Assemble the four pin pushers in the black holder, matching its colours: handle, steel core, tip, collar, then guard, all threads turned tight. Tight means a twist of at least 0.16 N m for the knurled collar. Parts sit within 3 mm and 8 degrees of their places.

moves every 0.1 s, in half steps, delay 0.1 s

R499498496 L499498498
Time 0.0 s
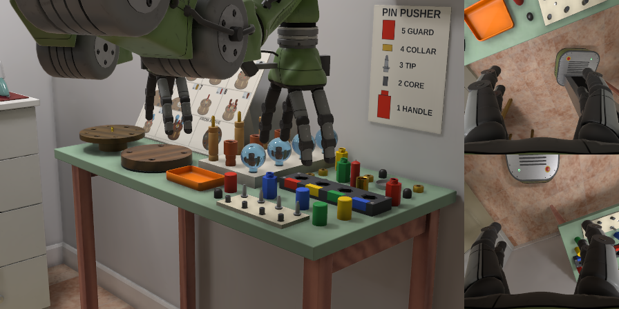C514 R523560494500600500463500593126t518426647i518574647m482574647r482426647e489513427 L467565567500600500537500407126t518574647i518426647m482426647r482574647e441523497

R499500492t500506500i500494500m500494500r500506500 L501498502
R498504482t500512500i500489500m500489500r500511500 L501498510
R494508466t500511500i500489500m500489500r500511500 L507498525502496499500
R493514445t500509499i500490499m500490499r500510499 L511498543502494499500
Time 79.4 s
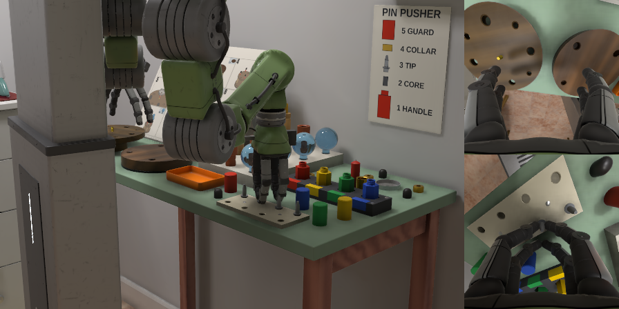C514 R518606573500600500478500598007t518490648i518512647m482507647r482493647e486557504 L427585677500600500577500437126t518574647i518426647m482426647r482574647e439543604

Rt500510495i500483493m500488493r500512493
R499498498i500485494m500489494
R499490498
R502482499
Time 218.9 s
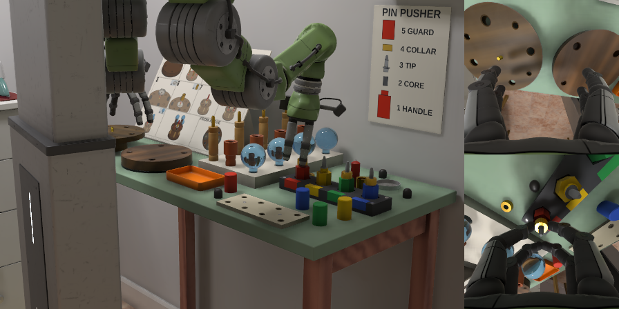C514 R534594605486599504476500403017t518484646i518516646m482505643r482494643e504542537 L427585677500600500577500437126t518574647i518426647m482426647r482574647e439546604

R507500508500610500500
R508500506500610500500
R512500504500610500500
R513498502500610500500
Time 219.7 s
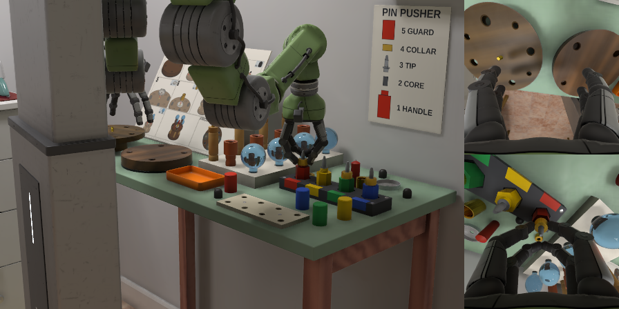C514 R539594608505599514405500532017t518484646i518516646m482505643r482494643e501550533 L427585677500600500577500437126t518574647i518426647m482426647r482574647e439546604

R509498488500610500500
R505498485500610500500
R505500483500610500500
R501500485502610499500
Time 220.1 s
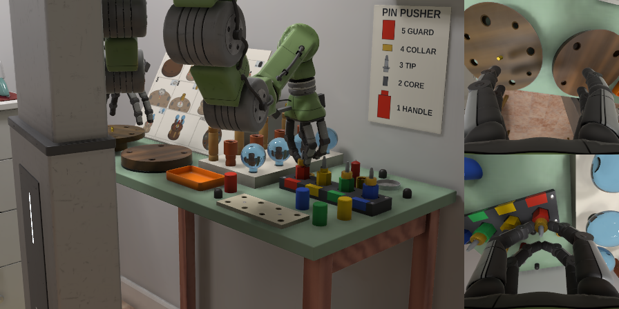C514 R542594606514599506460500592017t518484646i518516647m482505643r482494643e501551535 L427585677500600500577500437126t518574647i518426647m482426647r482574647e439546604

R498500484500610500500
R495498485500610500500
R493498486500610500500
R491498486500608500500
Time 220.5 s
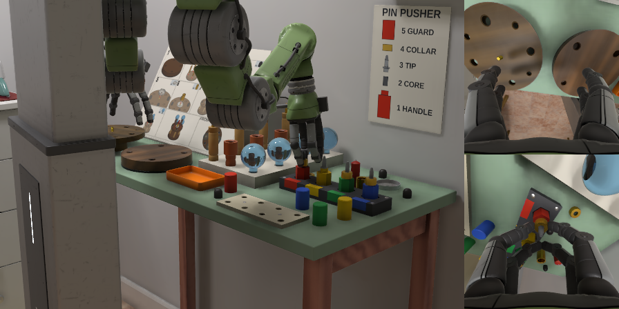C514 R541594602513599492551500586017t518484646i518516647m482505643r482494643e502551539 L427585677500600500577500437126t518574647i518426647m482426647r482574647e439546604

R490498489500606500500t500513495i500481493m500491496r500509496
R488498491500588500500t500505499i500493498m500497499r500503499
R491500493500566500500t500499500i500501500m500501500r500499500
R494500496502536499500t500499500m500501500r500499500
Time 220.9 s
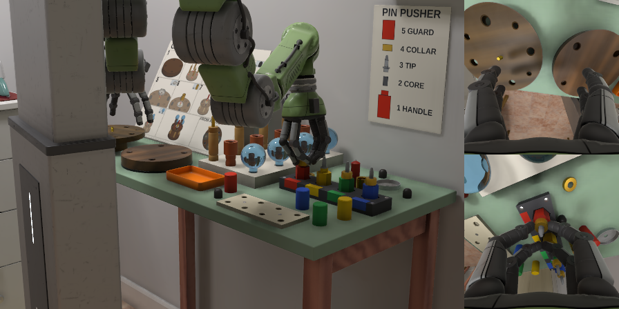C514 R539594600506599486593500537018t518483647i518517647m482506643r482494643e504551541 L427585677500600500577500437126t518574647i518426647m482426647r482574647e439546604

Rt500498500i500501500m500502500r500498500
Rt500498500i500501500m500502500r500498500
R499498498501500502500t500496500i500504500m500507501r500493501
Rt500497499i500504499m500510502r500490502
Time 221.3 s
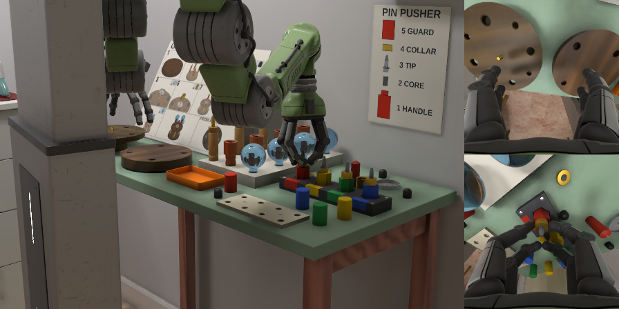C514 R539594600504599486598499521022t518481647i518519647m482508643r482492643e504551541 L427585677500600500577500437126t518574647i518426647m482426647r482574647e439546604

R499500498500500500500t500499499i500502499m500510502r500490502
Rm500507502r500493502
Rm500505501r500495501
R501498496500496500500m500503501r500497501
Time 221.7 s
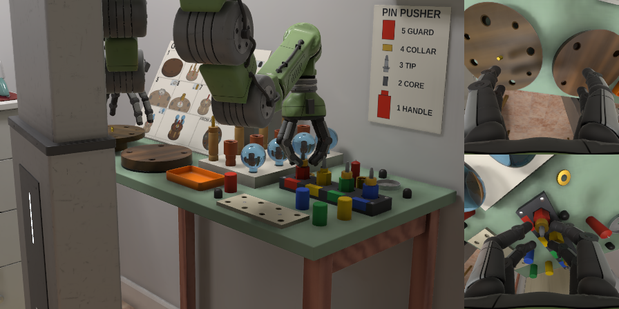C514 R539594600503599486598500521028t518478646i518522646m482518645r482481646e504551542 L427585677500600500577500437126t518574647i518426647m482426647r482574647e439546604

R501498497500490500500t500500501
R504500499500472500500
R506500500500448500500
R507498502500420500500
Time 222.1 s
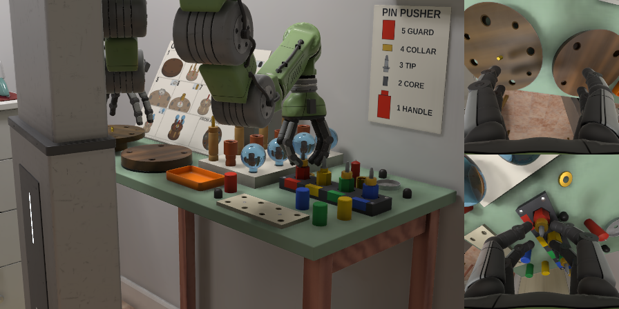C514 R539594600505599486595500531027t518478647i518522646m482521646r482479646e504551541 L427585677500600500577500437126t518574647i518426647m482426647r482574647e439546604

R508498506500400500500
R507498508500394500500
R506498511502392499500
R506498511502390499500
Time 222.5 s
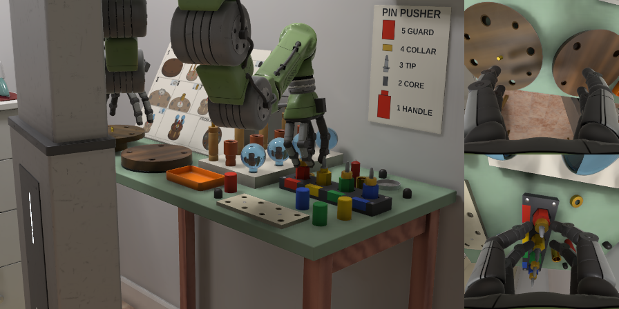C514 R541594602512599492553500585027t518478647i518522646m482521646r482479646e502551539 L427585677500600500577500437126t518574647i518426647m482426647r482574647e439546604

R502498512500390500500
R498500511500390500500
R495500510500392500500
R493498509502392499500
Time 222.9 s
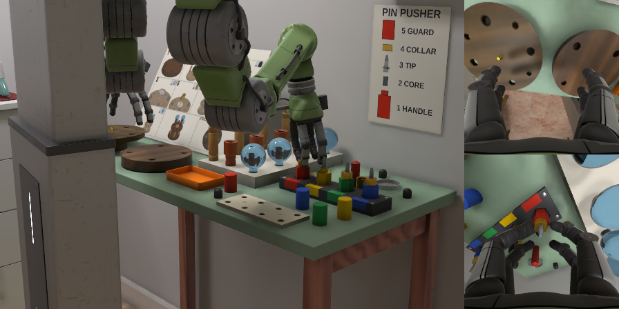C514 R542594605514599504472500596027t518478647i518522646m482521646r482479646e501552536 L427585677500600500577500437126t518574647i518426647m482426647r482574647e439546604

R490498508502390499500
R489498504500390500500
R486500503500392500500
R485500501500392500500
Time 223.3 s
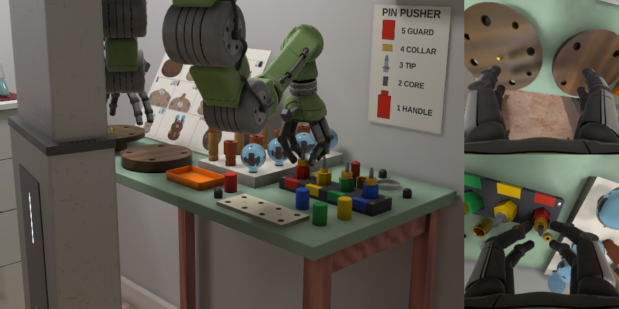C514 R540594608506599513410500544027t518478647i518522646m482521646r482479646e501552533 L427585677500600500577500437126t518574647i518426647m482426647r482574647e439546604

R486500496500390500500
R485498495502390499500
R487498492502390499500
R488498489500390500500
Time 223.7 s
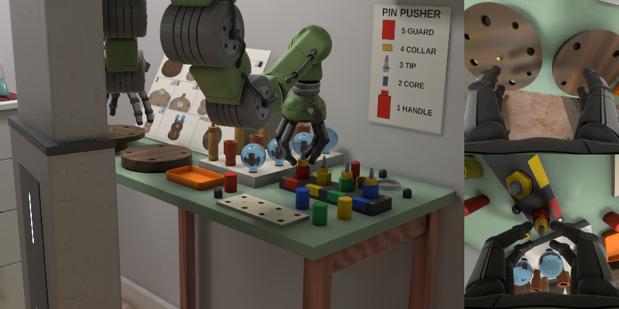C514 R536594608494599514407500464027t518478647i518522646m482521646r482479646e502549534 L427585677500600500577500437126t518574647i518426647m482426647r482574647e439546604

R490498489500390500500
R493498486500390500500
R495498485502392499500
R497500484502390499500
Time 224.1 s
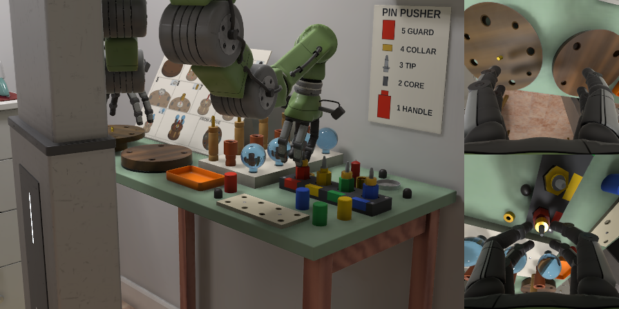C514 R534594606486599505464500407027t518478647i518522646m482521646r482479646e504545537 L427585677500600500577500437126t518574647i518426647m482426647r482574647e439546604

R500500483499388498500
R503498484499390498500
R505498485500392500500
R508498487500390500500
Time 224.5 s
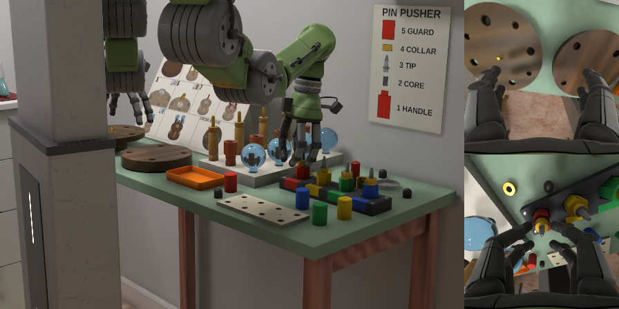C514 R534594602487599493545500411027t518478647i518522646m482521646r482479646e505539539 L427585677500600500577500437126t518574647i518426647m482426647r482574647e439546604

R511498488500394500500
R510498492500410500500
R507500495500434500500t500504499i500498500m500498500r500502500
R503500497500462500500t500506499i500492500m500492500r500508500
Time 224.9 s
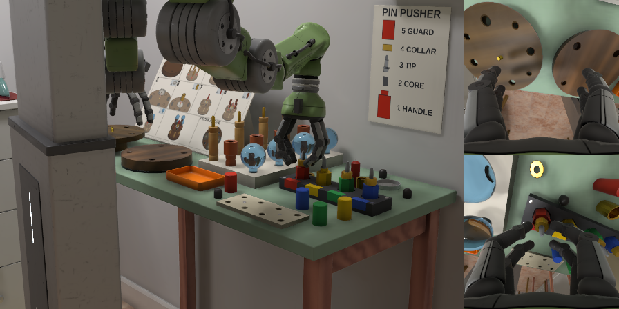C514 R536594600495599486594500466027t518478647i518522646m482521646r482479646e504534540 L427585677500600500577500437126t518574647i518426647m482426647r482574647e439546604

R501498497500484500500i500490500m500491500r500505500
Rt500504500i500496500m500496500r500505500
Rt500501500i500499499m500499500
Rt500506498i500490496m500493497r500508497
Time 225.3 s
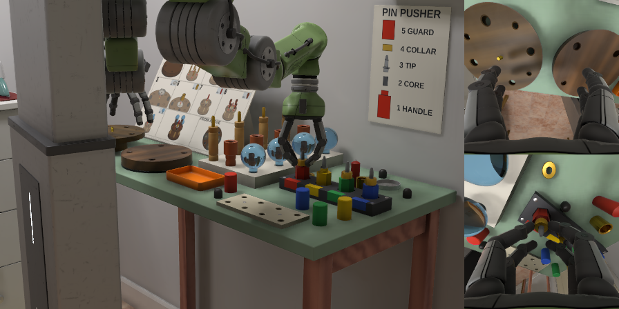C514 R537594600498599485599500484019t518482647i518517647m482514646r482484646e504534540 L427585677500600500577500437126t518574647i518426647m482426647r482574647e439546604

Rt500512495i500481492m500484493r500516493
Rt500516493i500475489m500480490r500520490
Ri500477490m500486493
R499498498502502499500t500517493i500476490m500487494r500513494
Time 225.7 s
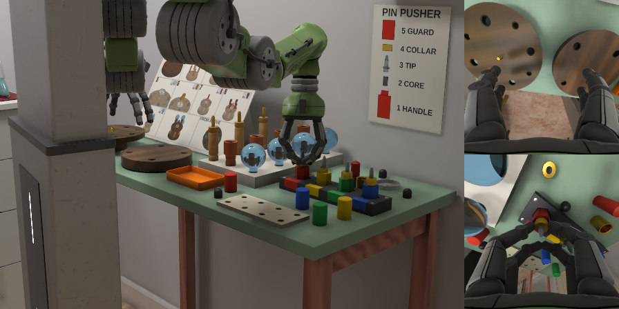C514 R537594600498599485599500484017t518483646i518516646m482505643r482494643e504534540 L427585677500600500577500437126t518574647i518426647m482426647r482574647e439546604

R497498497502524499500
R493500498500552500500
R491500503500580500500
R489498506501600502500
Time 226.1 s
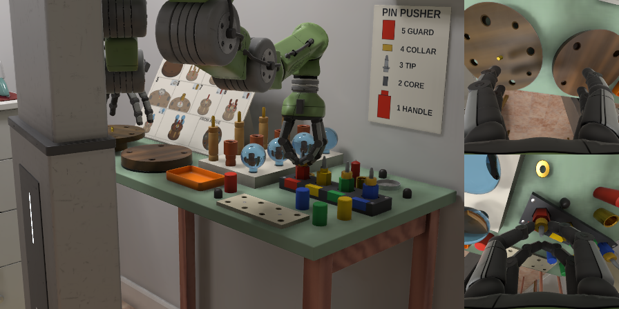C514 R536594600495599486594500465017t518484646i518516647m482505643r482494643e504535540 L427585677500600500577500437126t518574647i518426647m482426647r482574647e439546604

R489498506501608502500
R491500510500610500500
R493500511500612500500
R495498510500612500500
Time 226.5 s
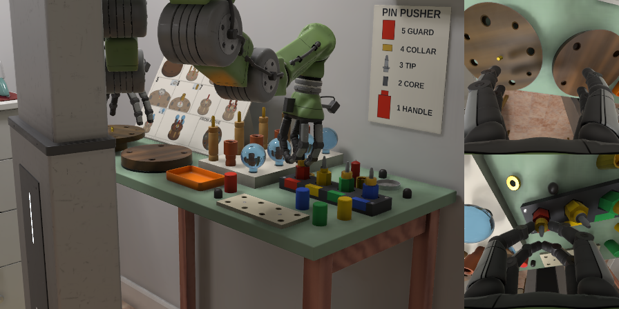C514 R534594603486599494541500409017t518484646i518517647m482505643r482494643e505540539 L427585677500600500577500437126t518574647i518426647m482426647r482574647e439546604

R500498511500610500500
R504500511500610500500
R506500511500610500500
R507500508500612500500
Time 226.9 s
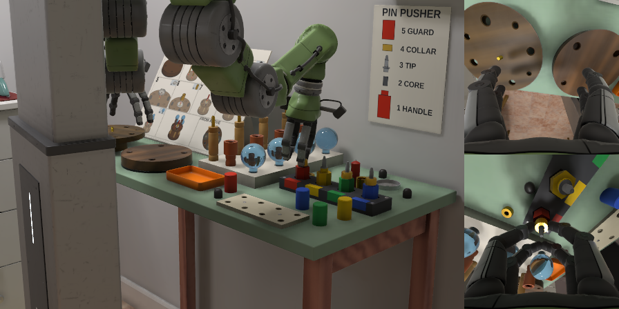C514 R534594606486599506459500409017t518484646i518516647m482505643r482494643e504546537 L427585677500600500577500437126t518574647i518426647m482426647r482574647e439546604

R509498507500612500500
R510498505500612500500
R513500502500610500500
R515500499500610500500
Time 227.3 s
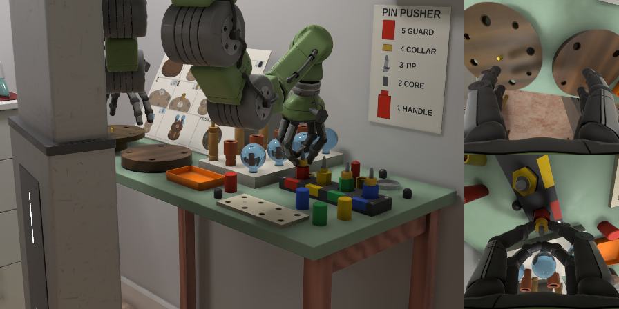C514 R537594608495599514405500470017t518484646i518516647m482505643r482494643e502550534 L427585677500600500577500437126t518574647i518426647m482426647r482574647e439546604

R513498495500612500500
R513498493502612499500
R511500490500612500500
R508500487500612500500
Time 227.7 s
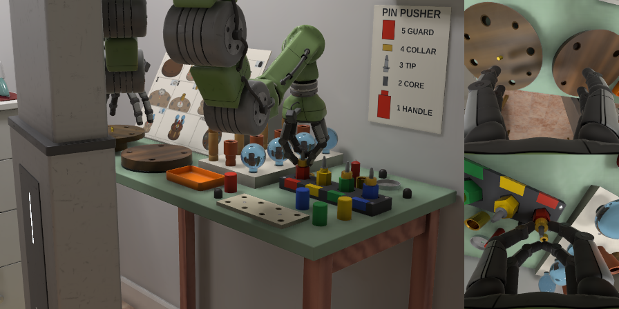C514 R540594608508599513414500550017t518484646i518516647m482505643r482494643e501552533 L427585677500600500577500437126t518574647i518426647m482426647r482574647e439546604

R506498487500610500500
R505498485500610500500
R503500484500612500500
R498500484500612500500
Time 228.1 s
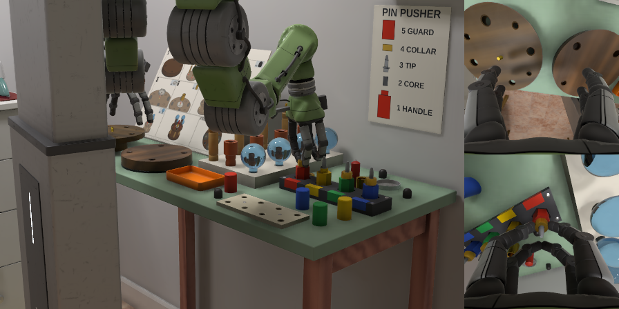C514 R542594605515599503480500598017t518484646i518516647m482505643r482494643e501553536 L427585677500600500577500437126t518574647i518426647m482426647r482574647e439546604

R494498483500610500500
R492500484500610500500
R491498486502610499500
R490498489500608500500t500512495i500481492m500490495r500510495
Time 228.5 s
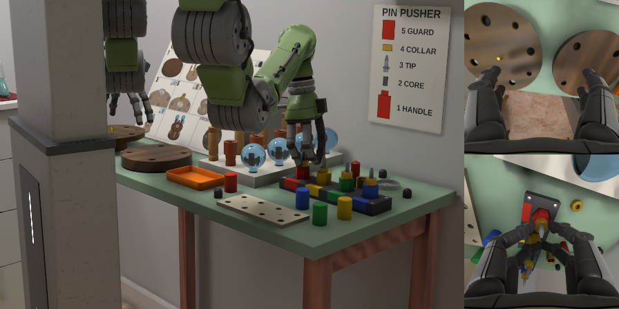C514 R541595602512599491560500580017t518484646i518516647m482505643r482494643e502552539 L427585677500600500577500437126t518574647i518426647m482426647r482574647e439546604

R489498493500590500500t500504499i500493498m500497499r500504499
R492500494500566500500t500499500i500501500m500501500r500499500
R494500496500536500500t500499500m500501500r500499500
Rt500499500i500502500m500501500r500498500
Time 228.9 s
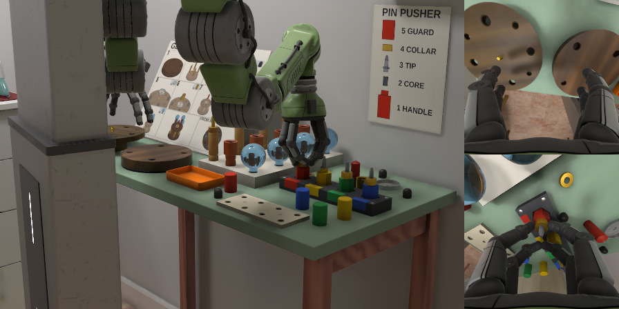C514 R539595600504599485597500525019t518482647i518517647m482506644r482493644e504552542 L427585677500600500577500437126t518574647i518426647m482426647r482574647e439546604

Rt500498500i500502500m500502500r500498500
Rt500495500i500504500m500507501r500493501
Rt500496500m500511502r500490502
Rt500499500i500502500m500511502r500490502
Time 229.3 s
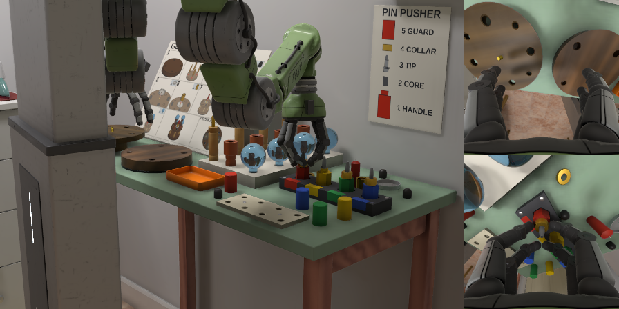C514 R539595600503599485598500520025t518480647i518520647m482509644r482490644e504552542 L427585677500600500577500437126t518574647i518426647m482426647r482574647e439546604

Rm500508502r500493502
R499498498502498499500r500496501
R501498497503492501500r500497501
R504498499501470502500
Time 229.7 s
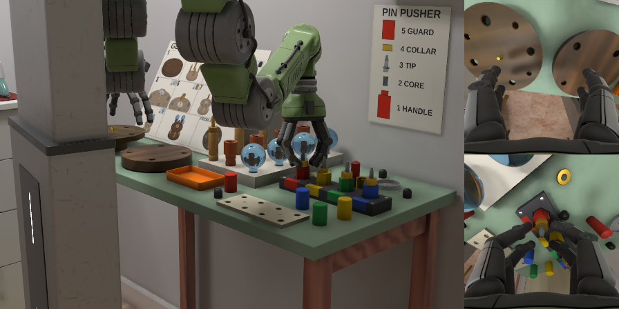C514 R539595600504599486598499521028t518478647i518522647m482520646r482480646e504552542 L427585677500600500577500437126t518574647i518426647m482426647r482574647e439546604

R506500500500446500500m500501500
R507500502499422498500
R508498506500402500500
R509498507500392500500
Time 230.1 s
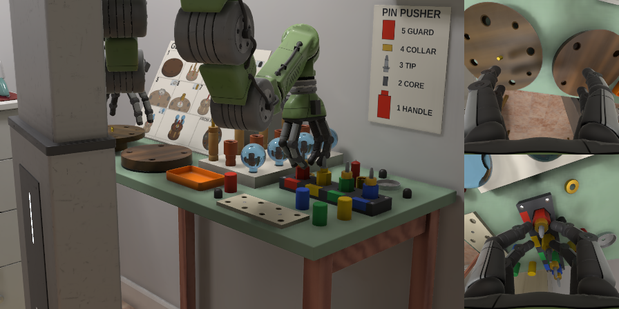C514 R540595601508599488583500556028t518478647i518522647m482521646r482479647e503552541 L427585677500600500577500437126t518574647i518426647m482426647r482574647e439546604

R507500508500392500500
R504498511502392499500
R502498512502392499500
R498498511500392500500
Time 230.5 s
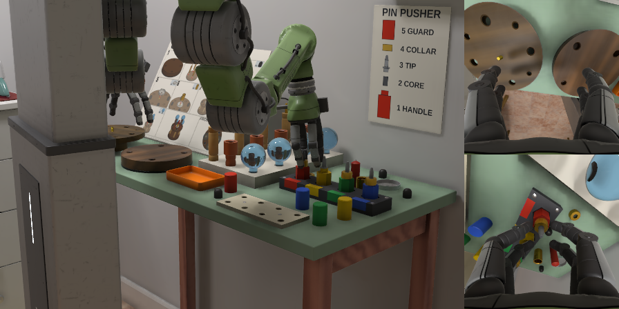C514 R542595603515599498515500599028t518478647i518522647m482521646r482479647e502553537 L427585677500600500577500437126t518574647i518426647m482426647r482574647e439546604

R495500510500392500500
R493498509502392499500
R489500506500392500500
R489498506499390498500
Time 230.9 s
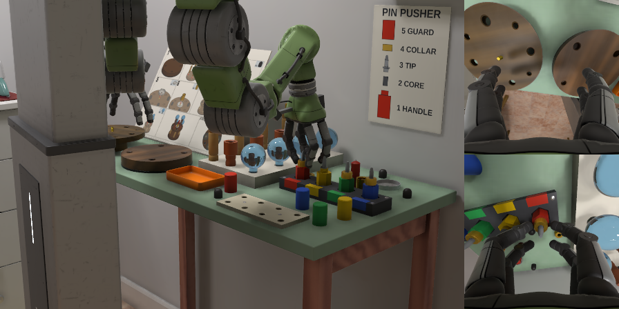C514 R541595607511599509438500579028t518478647i518522647m482521646r482479647e501553534 L427585677500600500577500437126t518574647i518426647m482426647r482574647e439546604

R486500503500392500500
R485498501502392499500
R487498498502392499500
R487498494500390500500
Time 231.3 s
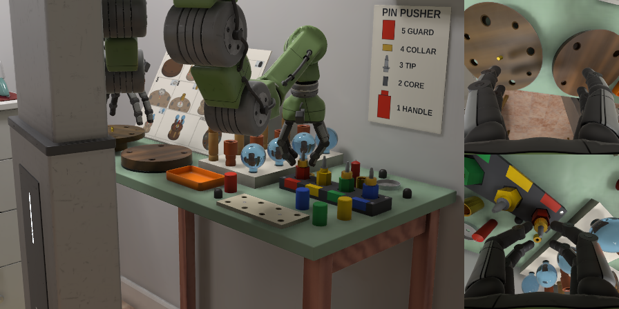C514 R538595608501599515400500508028t518478647i518522647m482521646r482479647e502552533 L427585677500600500577500437126t518574647i518426647m482426647r482574647e439546604

R487500492500394500500
R489500493500412500500
R494498494500434500500t500503500i500496500m500498500r500503500
R496496495502460499500t500506500i500494500m500492500r500505500
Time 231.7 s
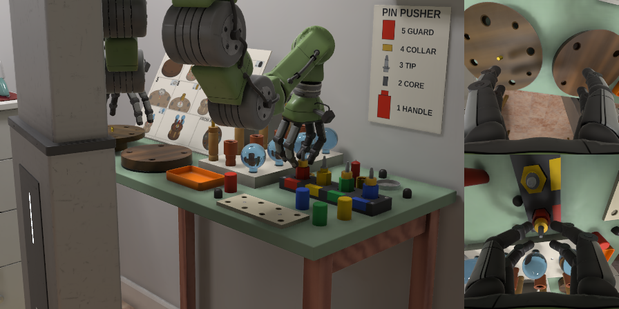C514 R535595607490599512423500437028t518478647i518522647m482521646r482479647e503550535 L427585677500600500577500437126t518574647i518426647m482426647r482574647e439546604

R498498494502484499500i500494500m500491501r500505500
R499498496500496500500t500506500i500494499m500495500r500505500
Rt500500499i500499499m500496500r500505500
R499500498t500504498i500494498m500496498r500504499
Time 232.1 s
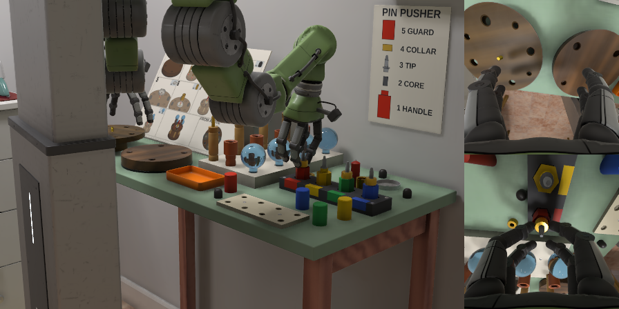C514 R535594607488599510436500423020t518483647i518518648m482514647r482484647e504549536 L427585677500600500577500437126t518574647i518426647m482426647r482574647e439546604

Rt500510496i500485494m500487495r500511495
R499498498500504500500t500516493i500477490m500481490r500518491
R502498499500526500500t500518493i500475489m500481491r500518491
R505498502500552500500m500486493r500514493
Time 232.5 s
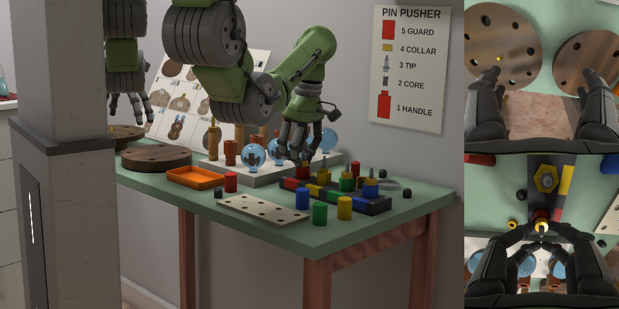C514 R535595607488599510435500424018t518484647i518517647m482505643r482493643e504549536 L427585677500600500577500437126t518574647i518426647m482426647r482574647e439546604

R508498504500580500500
R510498503499600498500
R513500500500608500500
R514500497502610499500
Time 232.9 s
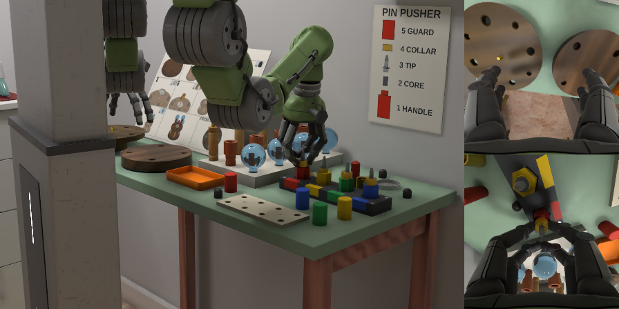C514 R537595608496599514404500471017t518484647i518517647m482504643r482493643e502551534 L427585677500600500577500437126t518574647i518426647m482426647r482574647e439546604

R511500496500610500500
R511498494500610500500
R511498490500610500500
R511500488500612500500
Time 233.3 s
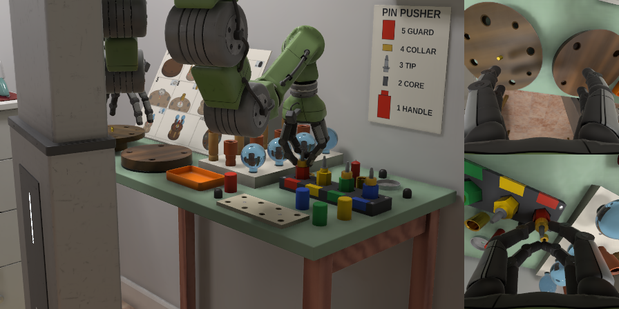C514 R540595608508599513414500551017t518484647i518517647m482504643r482493643e501553534 L427585677500600500577500437126t518574647i518426647m482426647r482574647e439546604

R506500487500612500500
R503498484500610500500
R500498483502612499500
R498500484502608499500t501513495i500482493m500490495r500510496
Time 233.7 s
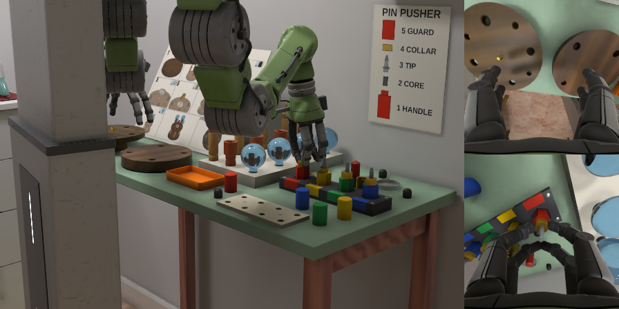C514 R542595605515599503480500598017t517484647i518517646m482504643r482493643e501554536 L427585677500600500577500437126t518574647i518426647m482426647r482574647e439546604

R497500486500590500500t501505498i500494498m500496498r500503498
R500500489500568500500t501500500i500501500m500501500r500499500
R500500494501538502500t501499500i500501500m500501500r500499500
R502498495500514500500t501499500i500502500m500502500r500499500
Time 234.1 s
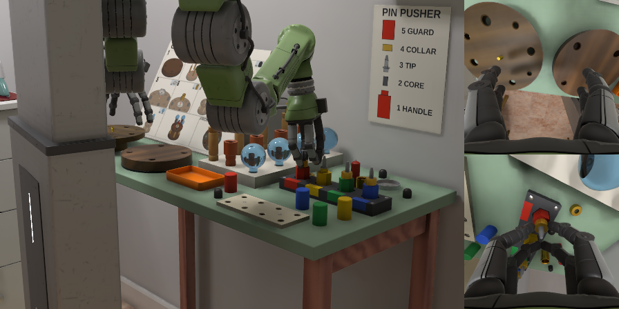C514 R541595602513599494545500589019t516483647i518517646m482505643r482492643e502553539 L427585677500600500578500437126t518574647i518426647m482426647r482574647e439546604

Rt500498499i500502500m500502500r500498500
Rt500495499i500505500m500508501r500493501
R497500499t501496499m500512502r500491502
Rt501499500i500502500m500512502r500491502
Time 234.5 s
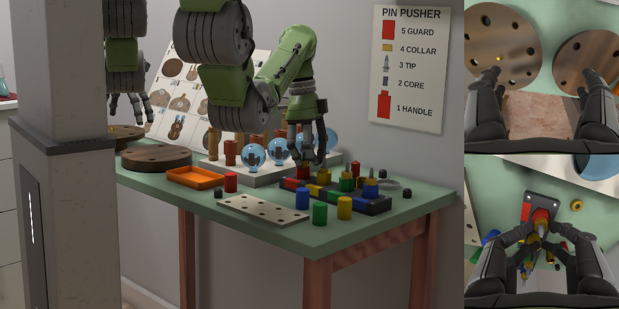C514 R542595602513599493551500586025t517479647i518520647m482508644r482489644e502553539 L427585677500600500577500437126t518574647i518426647m482426647r482574647e439546604

Rm500508502r500494502
R501498497500496500500i500499500m500505501r500496501
R501498496500494500500t500502500i500497500m500499501r500501501
R501498496500496500500t500505500i500495500m500497501r500504501
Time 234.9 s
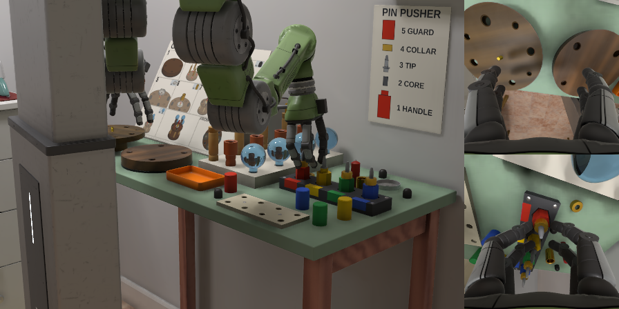C514 R542595602513599493549500587028t518478647i518522647m482520646r482480646e502553539 L427585677500600500577500437126t518574647i518426647m482426647r482574647e439546604

Ri500495500r500504500
Rt500505500i500495500m500495500r500505500
Rt501500500i500499500m500495500r500506500
Rm500495500
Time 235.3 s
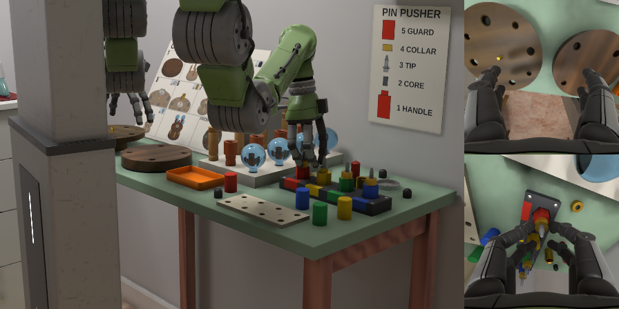C514 R542595602513599493548500588020t518482647i518518647m482517647r482484647e502553539 L427585677500600500577500437126t518574647i518426647m482426647r482574647e439546604

Rt500502500i500498500m500497500r500502500
Rt500516494i500479491m500482491r500518491
Rt500528486i500462478m500466478r500534478
Rt500536477i500452465m500460467r500541467
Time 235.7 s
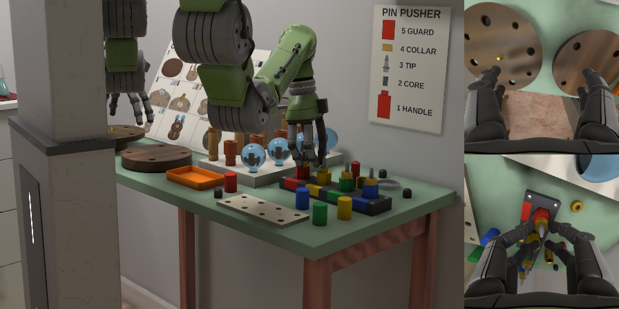C514 R542595602513599493548500588018t519483647i518517647m482509645r482492645e502553539 L427585677500600500577500437126t518574647i518426647m482426647r482574647e439546604

Rt500535478i500453466m500464471r500536470
Ri500452466m500464472r500536471
hold
Rr500536472
hold
R499498498500502500500
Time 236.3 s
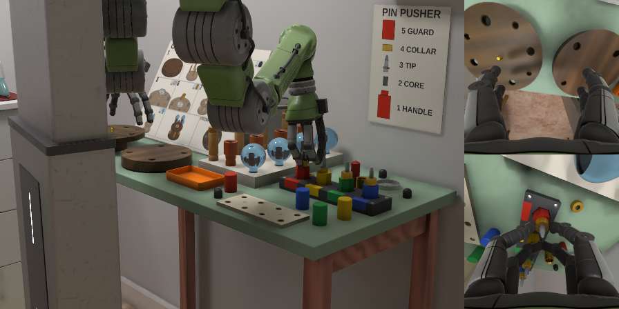C514 R542595602513599493548500588015t519486646i518517646m482505642r482496642e502553539 L427585677500600500577500437126t518574647i518426647m482426647r482574647e439546604

R497498497500514500500
R496498495500526500500
R498498494500536500500
R495498493500542500500
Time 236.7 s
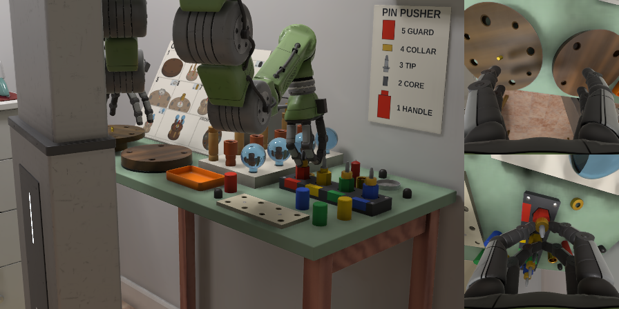C514 R541595602513599491556500583015t518485646i518517646m482505642r482496642e502553539 L427585677500600500577500437126t518574647i518426647m482426647r482574647e439546604

R496500495500538500500
R498500494500528500500
R497500497501516502500
hold
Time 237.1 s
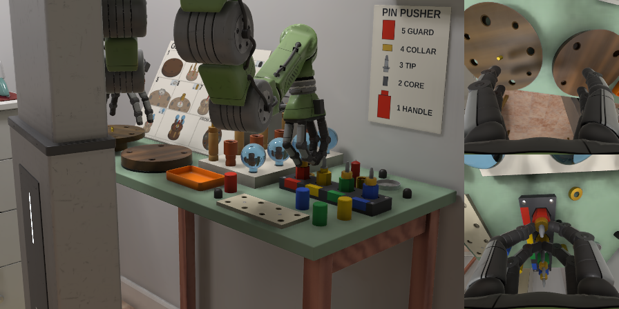C514 R541595600510599489576500565015t517485646i518516646m482505642r482496642e503553540 L427585677500600500577500437126t518574647i518426647m482426647r482574647e439546604

hold
R497498499500502500500t502527486i500462478m500471481r500529480
Rt501510496i500485495m500489495r500511495
Rt500499500i500500501m500500501r500500501
Rt500499500i500501500m500501500r500499500
Rt500499499i500501499m500501499r500499499
